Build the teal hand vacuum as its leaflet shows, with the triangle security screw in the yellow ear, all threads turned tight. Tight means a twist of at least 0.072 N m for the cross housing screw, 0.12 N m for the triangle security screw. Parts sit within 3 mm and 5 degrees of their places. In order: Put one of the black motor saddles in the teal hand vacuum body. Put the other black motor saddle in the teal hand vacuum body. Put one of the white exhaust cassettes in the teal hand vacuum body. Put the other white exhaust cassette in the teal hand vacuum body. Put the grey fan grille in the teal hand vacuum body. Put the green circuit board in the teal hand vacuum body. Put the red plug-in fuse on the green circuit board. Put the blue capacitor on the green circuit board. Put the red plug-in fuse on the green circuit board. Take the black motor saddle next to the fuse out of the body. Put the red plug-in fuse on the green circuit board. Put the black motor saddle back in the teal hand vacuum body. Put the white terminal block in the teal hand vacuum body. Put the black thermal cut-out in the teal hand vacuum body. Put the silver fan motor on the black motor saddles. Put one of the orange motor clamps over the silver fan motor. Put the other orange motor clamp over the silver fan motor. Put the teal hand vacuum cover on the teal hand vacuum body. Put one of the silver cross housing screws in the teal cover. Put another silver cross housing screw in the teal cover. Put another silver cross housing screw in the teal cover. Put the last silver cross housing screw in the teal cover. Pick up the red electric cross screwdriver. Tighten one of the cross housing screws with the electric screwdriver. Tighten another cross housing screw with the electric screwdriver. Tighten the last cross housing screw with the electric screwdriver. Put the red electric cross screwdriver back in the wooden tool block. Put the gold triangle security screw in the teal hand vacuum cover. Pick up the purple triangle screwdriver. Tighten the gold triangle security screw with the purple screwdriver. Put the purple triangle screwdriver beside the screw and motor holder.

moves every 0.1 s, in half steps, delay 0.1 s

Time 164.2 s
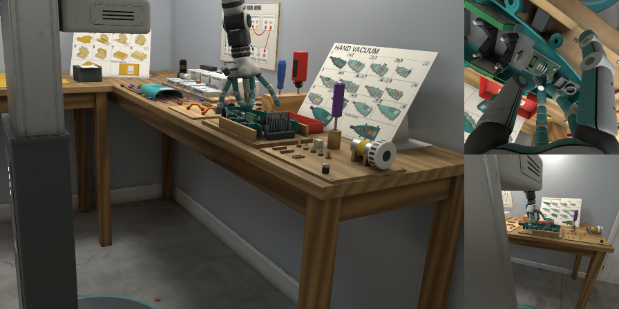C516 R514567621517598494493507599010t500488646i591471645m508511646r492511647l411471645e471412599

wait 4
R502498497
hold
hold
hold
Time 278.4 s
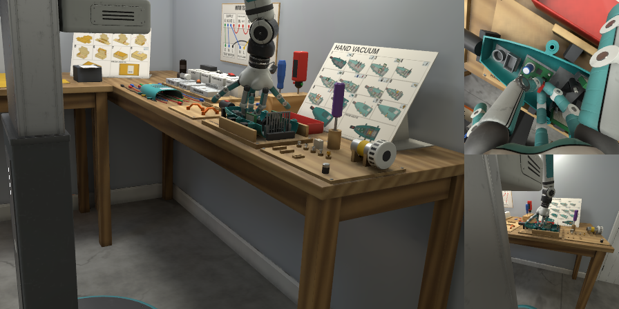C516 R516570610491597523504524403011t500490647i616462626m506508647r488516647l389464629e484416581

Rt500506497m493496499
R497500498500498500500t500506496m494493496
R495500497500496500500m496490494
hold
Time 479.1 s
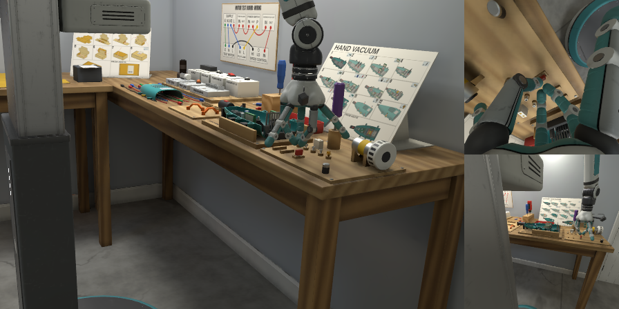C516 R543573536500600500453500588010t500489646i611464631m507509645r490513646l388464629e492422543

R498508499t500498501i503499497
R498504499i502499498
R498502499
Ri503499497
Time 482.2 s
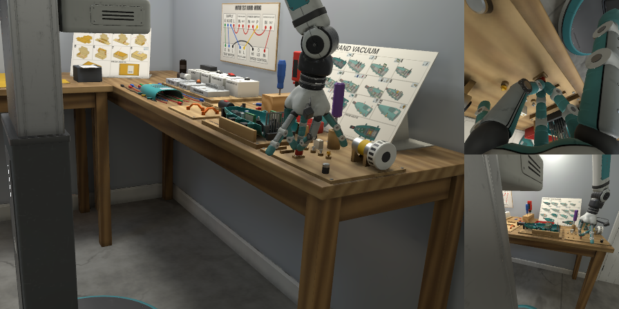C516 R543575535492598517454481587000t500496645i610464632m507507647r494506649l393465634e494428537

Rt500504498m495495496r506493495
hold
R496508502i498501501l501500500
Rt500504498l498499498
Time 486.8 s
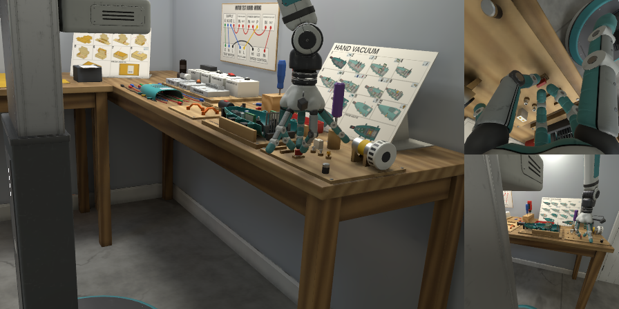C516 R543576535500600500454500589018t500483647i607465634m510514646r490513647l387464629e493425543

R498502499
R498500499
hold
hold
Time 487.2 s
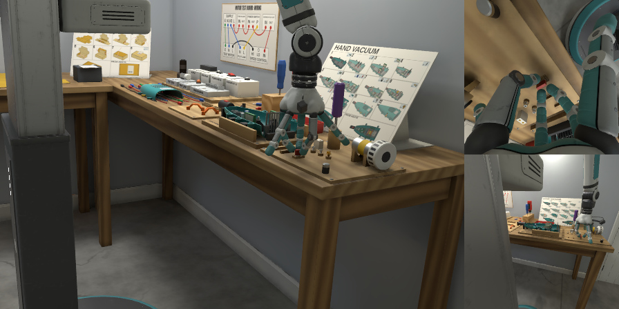C516 R543577535500600500454500589018t500483647i607465634m510514646r490513647l387464629e494425543

Rt500502500i506498495m499499500r501499500
Rt500506500m497496500r503496500
hold
Rt500506500m497496500r504496500
Rt500506500m497496500r504495500
Rt500506500m497496500r504495500
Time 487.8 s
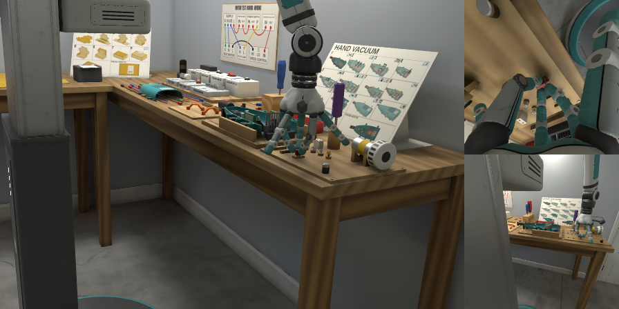C516 R543577535500600500454500589008t500489647i611464631m507510647r493510647l387464629e494425543

Rt500502499m499498499r502498499
R497500501t500504496i501500499m497496497r503496496l501500501
Rt500508494i498501501m495494495r505493494l503501503
Rt500510494i495502504m494493495r506492494l507502506
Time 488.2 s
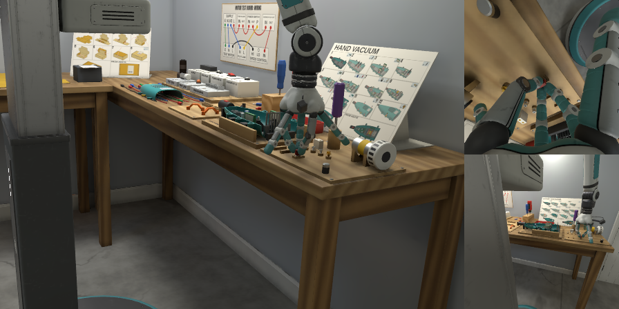C516 R543577535500600500454500589006t500490647i611464631m507509647r493509647l387464629e494425543

Ri493502505r506493495l507502506
Ri495501504m495494496l507502506
Ri497501502l506502505
Rl506502505
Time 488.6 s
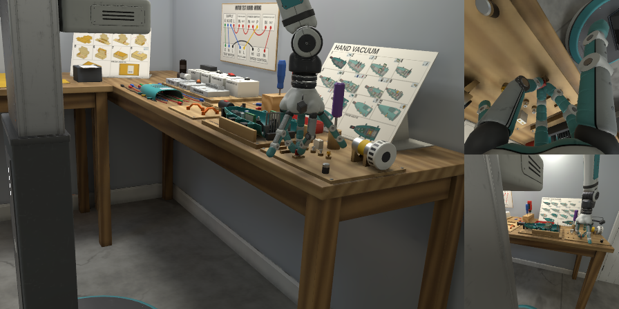C516 R543577535500600500454500589005t500491647i601467640m507509647r494508647l395466636e494425543

hold
R500496500i497501502
R499478502500504500500i496501503
R496458502502512501500
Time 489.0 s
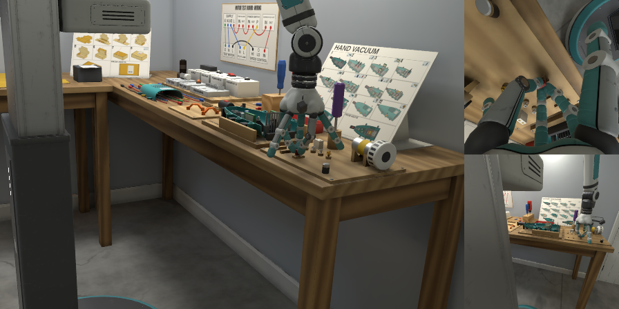C516 R543576535500600500454500589005t500491647i599468640m507509647r494509647l400467640e493424543

R493442507502528501500
R491434518503544502500i502499499
R486434534505556503500
R481438547504564505500
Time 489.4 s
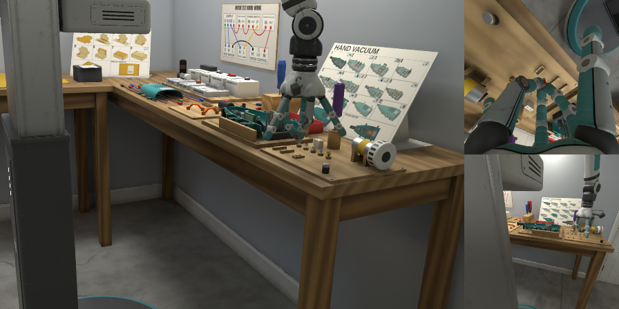C516 R542564538499600502478498598005t500491647i597468642m507509647r494509647l400467640e487414545

R476448558503570507500
R474460561503574507500
R473470563505574508500
R475478564505574508500
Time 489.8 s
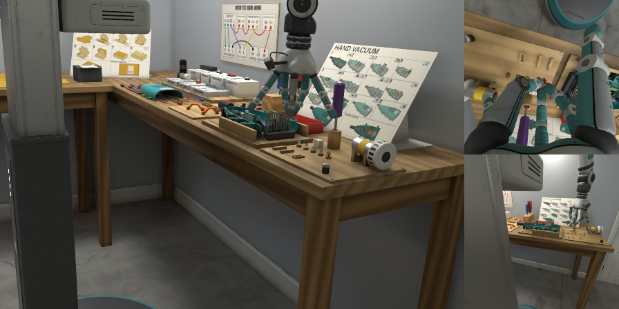C516 R537554551497600505531496595005t500491647i597468642m507509647r494509647l400467640e481406552

R476484562504574509500
R474488561503574511500
R474492561503574511500
R474496561501574510500
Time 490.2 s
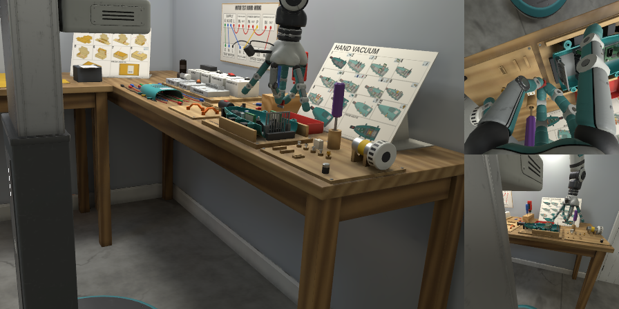C516 R532551565494599510577498563005t500491647i597468642m507509647r494509647l400467640e478403558

R474498561501574510500
R476500562502574513500
R476504562501572514500
R474508561501572514500
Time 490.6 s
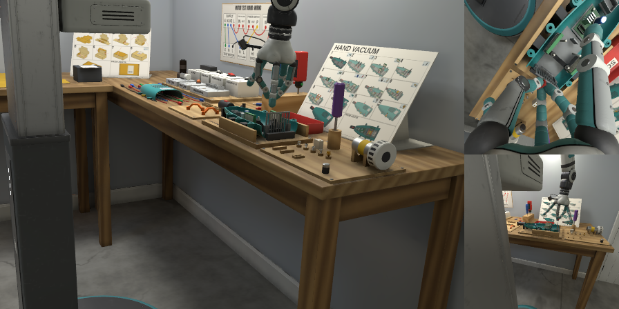C516 R526551579492599513599506513005t500491647i597468642m507509647r494509647l400467640e477403564

R473512563501574514500
R475514564501574514500
R475520564498570515500
R474524561498564515500
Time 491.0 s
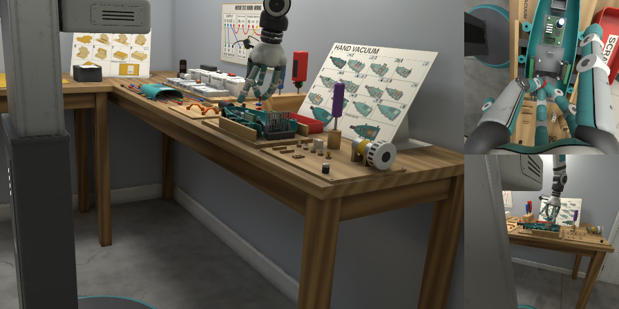C516 R521554594490598517590517459005t500491647i597468642m507509647r494509647l400467640e478405571

R477528556499558513500
R481530547500552512500
R482534536500544512500t500508495m494494495
R487536529499536509500
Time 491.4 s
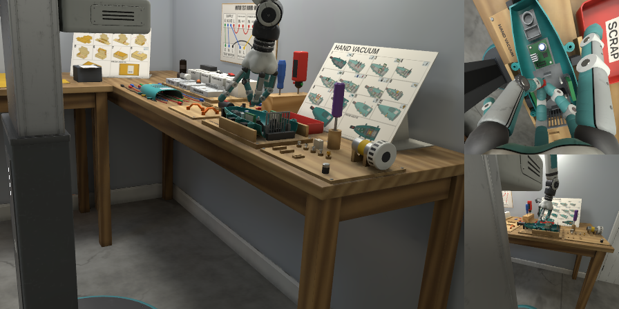C516 R516561606488597520563523426005t500491647i597468642m507509647r494509647l400467640e480410578

R491534518500526507500
R496528507500518504500
R497514501501510503500
R498502499
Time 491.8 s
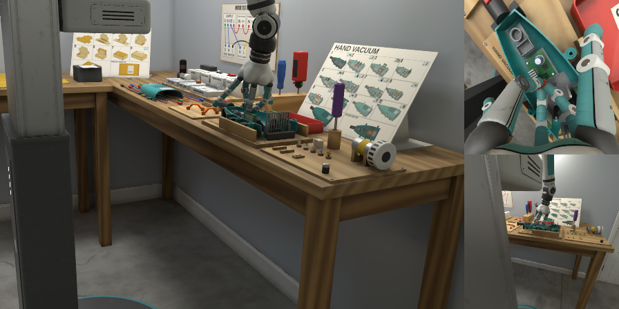C516 R515568609487597522547525415004t500491646i597468642m506509646r494508647l400467640e483414580

hold
hold
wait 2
R499500497
hold
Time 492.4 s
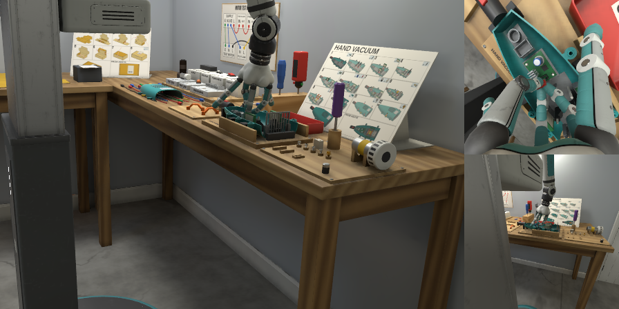C516 R515568609487597522546526415004t500491646i597468642m506509646r494508647l400467640e483415580

R499498497
R499498497
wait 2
R499500497498496496500
R501502498496492495500
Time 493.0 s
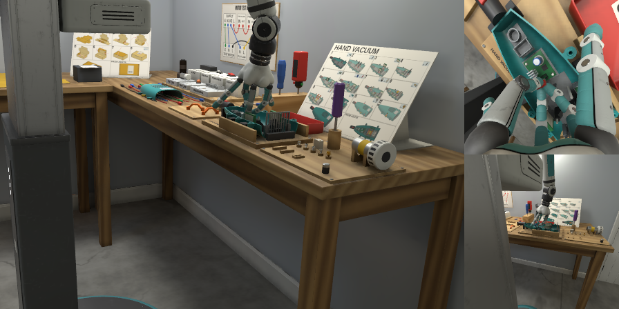C516 R515568609487597522548525416004t500491646i597468642m506509646r494508647l400467640e483414580

R500504500
R498504499500498500500
R498502499
hold
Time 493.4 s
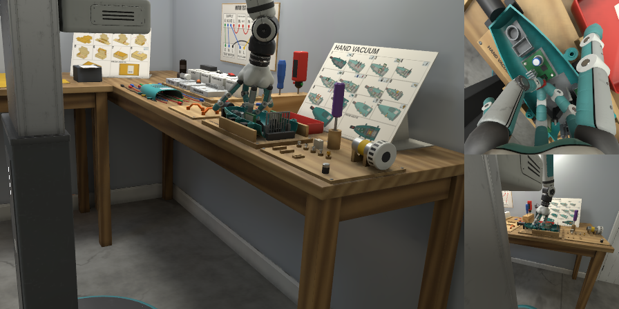C516 R515569609488597520550524417004t500491646i597468642m506509646r494508647l400467640e484415581

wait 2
R499500497t500508496m494495496r506492494
hold
R499502497
hold
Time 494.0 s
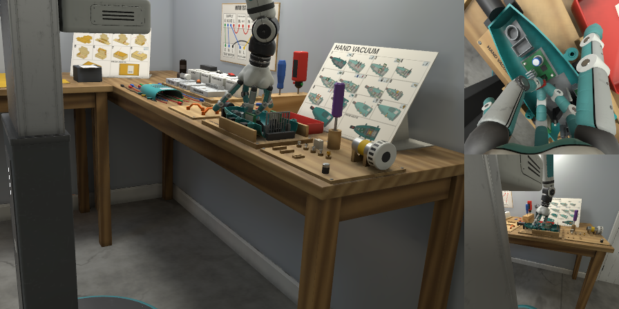C516 R515570609488597520550524417004t500491647i597468642m506509646r494508647l400467640e484416581

R498500499m496494496
hold
hold
R498498499495500497500
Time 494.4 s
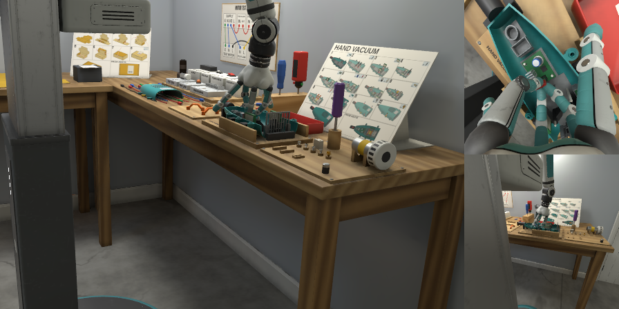C516 R515570609488597520550524417004t500491647i597468642m506509646r494508646l400467640e484416581

R497498501490500494500
R496498502490500494500
R497498501493500496500
R498500499495500497500
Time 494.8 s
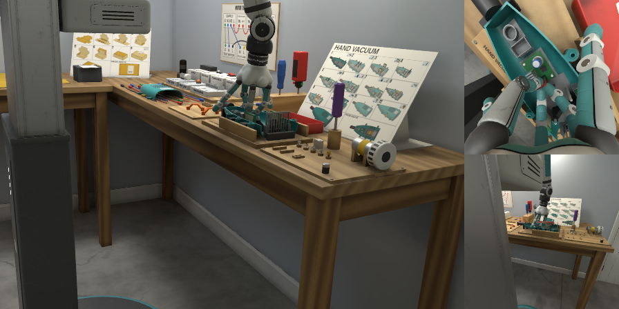C516 R515570610491599514551516415004t500491647i597468642m506509646r494508646l400467640e482415584

hold
Rr505493495
hold
Rt500506497m496495497r504495497
R498498496t500502499i501500500m499498499r501498499
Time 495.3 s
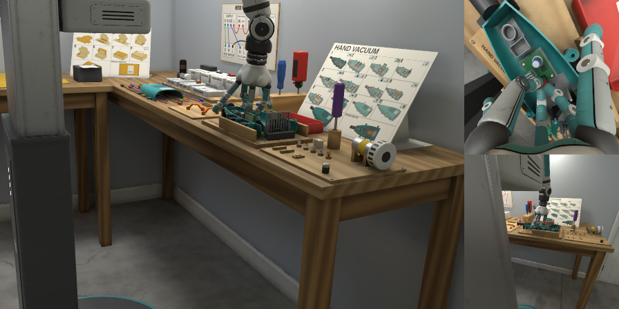C516 R515570610492599513551515415004t500491647i597468642m506509646r494508646l400467640e482415584

Rt500499500m500501500r500501500
hold
Rt500499500m501501500r500501500
Rt500499500i499500501r499500499
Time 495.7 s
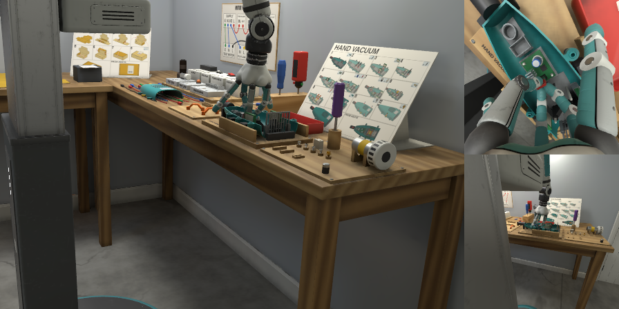C516 R515570609492599513551515415007t500490647i598468641m507510647r493510647l400467640e482414584

Rt500498500m501501499r499501499
Rt500497500m500500499
Ri500500501
hold
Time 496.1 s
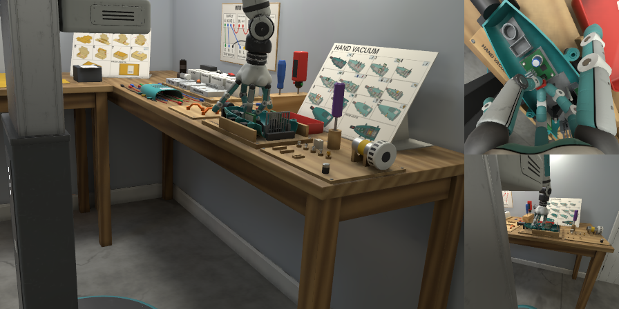C516 R515570609492599513551515415010t500488646i597468642m508511646r492511646l400467640e482414584

R498498499
R498496499t500498501
hold
R498496499t500498501
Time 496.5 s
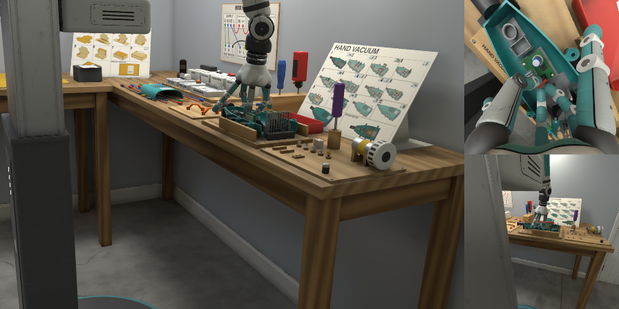C516 R515569610492599513551515415010t500488646i597468642m508511646r492511646l400467640e481414584

R498496499
R498496499
hold
hold
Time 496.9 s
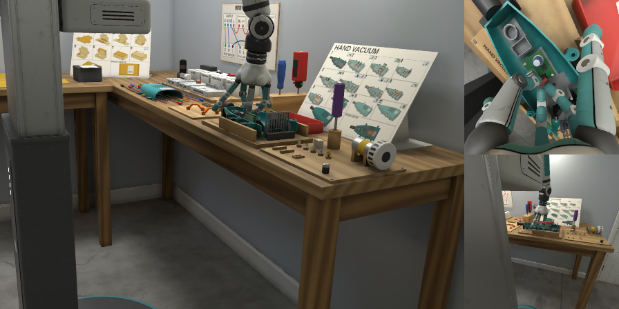C516 R515569610492599513551515415011t500487647i597468642m508511646r492511646l400467640e481414584

hold
R498496499
R500492500
R502494501496502502500
R505496503491502504500i506498495l495498496
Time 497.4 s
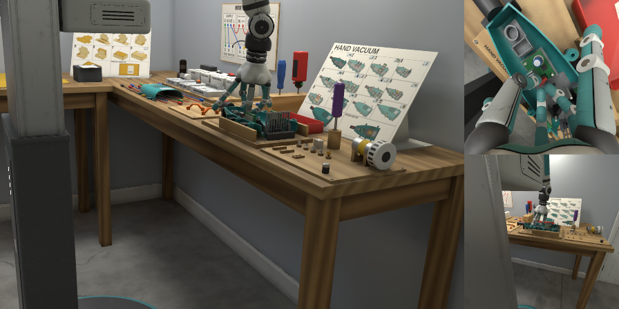C516 R515568610491599512550514415011t500486647i597468642m508511646r492511646l400467640e481414585

R506500506488496504500i506498496l493498495
R506504506485492505500t500501499i511497492l490497492
R502508504488492504500i509497493l494498494
R501508503492494502500i511497490m500500501l496499496
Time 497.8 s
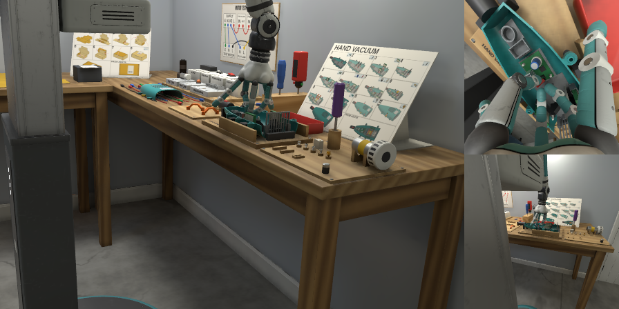C516 R516569611488599501553508416011t500487646i604466637m508511646r492511646l392465634e481417588

Rl496499496
Ri507498493
Ri506498495l497499497
hold
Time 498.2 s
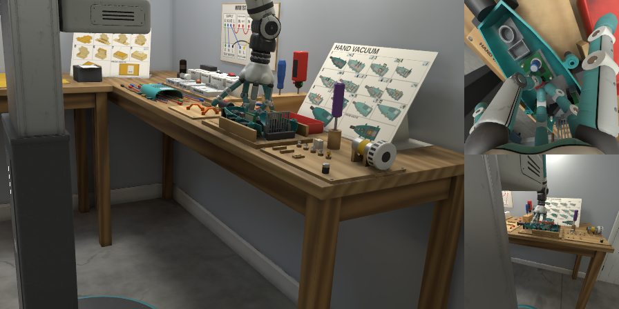C516 R516570611488599500554507416011t500487646i608465634m508511647r492511646l388464630e482417589

R499500497
R501502498498502499500i504499496
R500504500
R499506502497500498500
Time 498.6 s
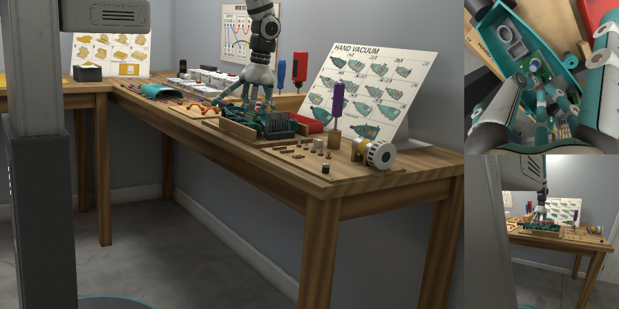C516 R516571612488599499554506416011t500487646i611464631m508511647r492511646l388464629e482418590

R498506499497500498500i503499497
R498502499
R498500499498500499500
hold
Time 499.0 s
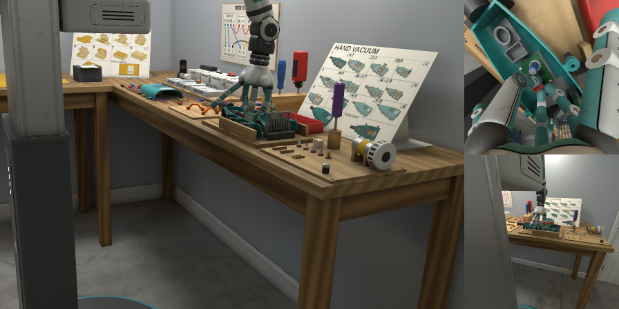C516 R516572612489599497554503416011t500487646i612464630m508511647r492511646l388464629e482419591

R499500497i502499498
hold
hold
Rt500501500i500500499m498498499r501499500
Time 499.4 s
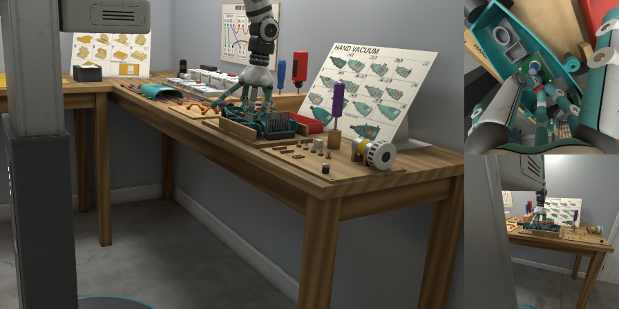C516 R516572612489599496554503416011t500487646i613463629m508511647r492511646l388464629e482419591

Rt500504500m497495499r503497500
Rm497495500
Rt500504500m497496500r503496500
Rt500501500m498499499r501499500
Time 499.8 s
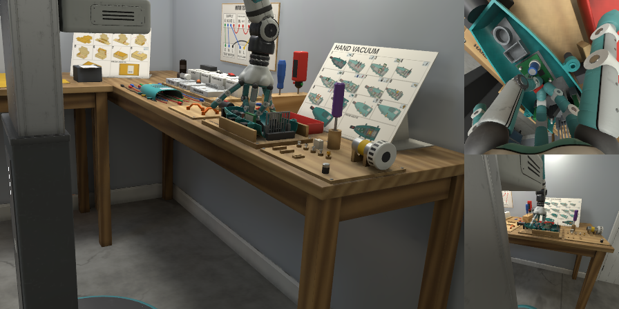C516 R516572612489599496554503416006t500490647i609465633m507508648r493509647l388464629e482419591

Rt500504498i503499498m496496497r502497498l501500501
Rt500506496i499500500m496495495r504496496l503501503
Ri497501503l505501504
Rt500506497i494502505m495494496r504495497l506502505
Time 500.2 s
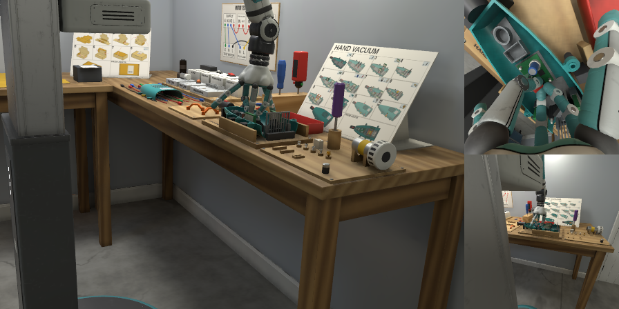C516 R516572612489599496554503416005t500490646i608465633m507508647r493508646l390464631e482419591

Ri494502505l506502505
Ri494502505r504496498l506502505
Ri495502504l506502504
R499496497l506502504
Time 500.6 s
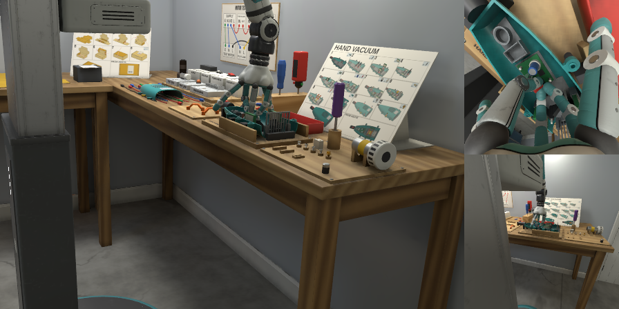C516 R516572612489599496554503416005t500490647i602467638m506508647r493508647l397466637e482419591

R499494497i499500500l506502504
R499492497
R499490497l504501503
R499488497i497501502l505501503
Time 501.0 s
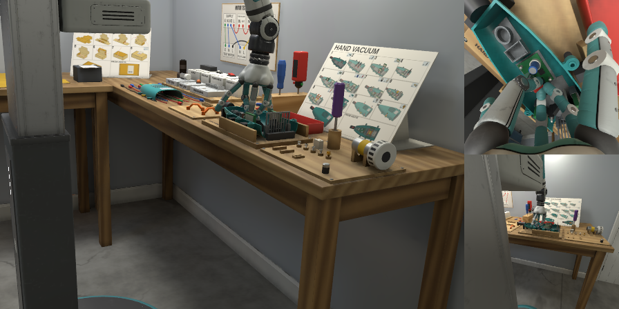C516 R516571612489599496554503416005t500490647i601467639m506508647r493508647l402468640e481418591

R499488497i495502503l504501503
R499486497
R499484497
R499482497i497501501
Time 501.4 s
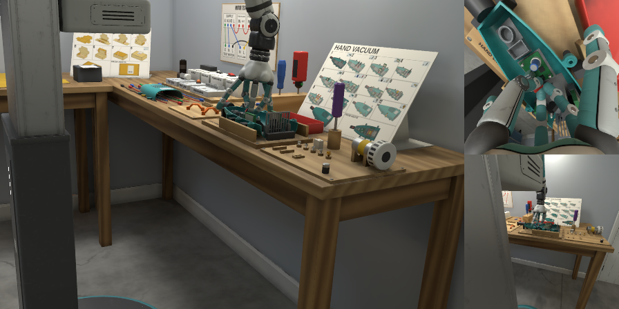C516 R516568612489599496554503416005t500490647i596469642m506508647r493508647l406469643e480416590

R499480497
R499486497
hold
hold
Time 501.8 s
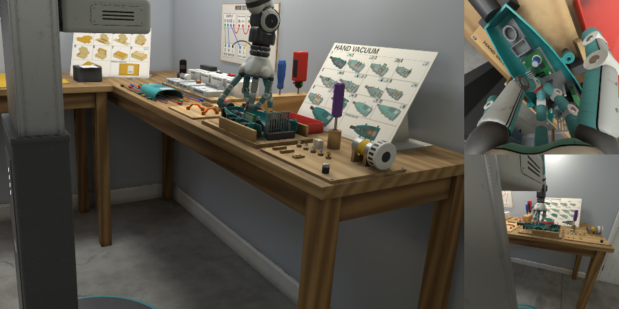C516 R516565612489599496554503416005t500490647i594470643m506508647r493508647l406469643e479414589

R501480494501500498500
R505460484
R513454463502502497500
R520460442502502497500
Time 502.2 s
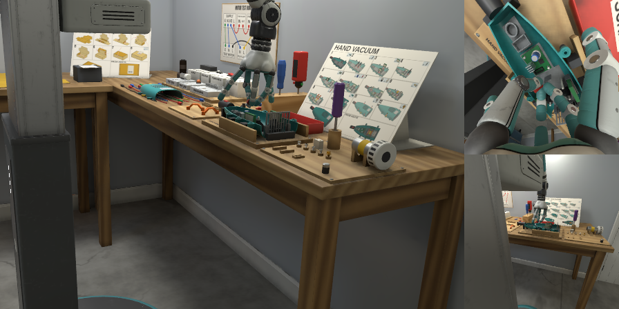C516 R518559608491600497553503416005t500490647i594470643m506508647r493508647l406469643e476409585

R530468425503502495500
R536478412504500493500
R537486405504500493500
R536494403504502493500
